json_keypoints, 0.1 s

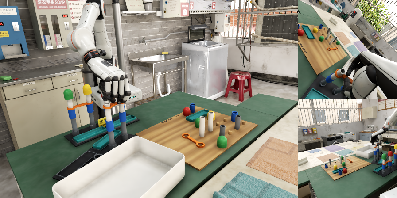R 645 -177 1010, 9 -6 -99, 85 52 4, 0, tips 24 51 154, 26 80 157, 9 62 95, -14 59 84, -30 58 77. Base. Camera 1417 -451 1317, -82 46 -34, 50 86 -6
{"arm": {"points": [634.4, -169.1, 1129.0, 636.7, -182.0, 1009.3, 653.8, -171.6, 1010.2], "thumb": [24.5, 50.8, 154.3], "index": [25.8, 80.2, 157.4], "middle": [9.2, 62.4, 94.7], "ring": [-13.9, 59.1, 84.3], "little": [-30.4, 57.7, 76.5]}, "base": [0.0, 0.0, 0.000]}

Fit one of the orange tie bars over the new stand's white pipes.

{"arm": {"points": [628.2, -157.7, 1113.9, 637.5, -182.3, 996.3, 655.0, -171.7, 997.3], "thumb": [24.7, 53.8, 152.8], "index": [26.8, 75.7, 154.4], "middle": [9.2, 62.7, 94.3], "ring": [-14.0, 59.1, 84.2], "little": [-30.0, 57.6, 76.2]}, "base": [-0.1, 0.2, 0.000]}
